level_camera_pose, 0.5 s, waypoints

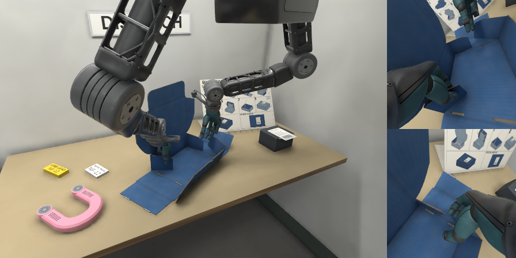R 53 481 932, -33 90 -30, 48 43 76, 42, tips 15 18 124, 24 75 126, 6 76 125, -10 40 66. L -111 526 802, -1 100 1, -10 1 -100, 0, tips 17 -41 124, 17 -52 125, 6 -45 63, -10 -43 56. Base. Camera 577, 0 43 90, 100 0 0
R513620483467590470548543576042t500500500i500500500m500500500r500500500 L472631451499600501490501400000t500500500i500500500m500500500r500500500 B500500500

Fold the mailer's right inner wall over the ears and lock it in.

R526613498465583457546555570022t501510499i500492499m500493499r500500499 L472634449499600499490499401000t500479491i503520491r500501500
